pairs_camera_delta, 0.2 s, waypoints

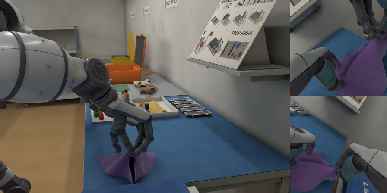R -32 151 790, 3 97 25, 98 -8 20, 0, tips 21 47 152, 30 65 154, 6 65 154. L -59 182 969, 3 97 25, -98 8 -18, 52, tips 21 -21 153, 30 -94 155, 6 -94 155. Base. Camera 455, -2 -97 -25

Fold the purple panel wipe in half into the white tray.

R: grip=+1 thumb thumb_x=+1 thumb_y=+5 thumb_z=-2 index index_x=+0 index_y=-4 index_z=-2 middle middle_x=+0 middle_y=+0 middle_z=-1 | L: grip=-1 thumb thumb_x=+0 thumb_y=-1 thumb_z=+0 index index_x=+0 index_y=-1 index_z=+0 middle middle_x=+0 middle_y=+0 middle_z=+0 | base forward=+0 left=+0 turn_left=+0.0
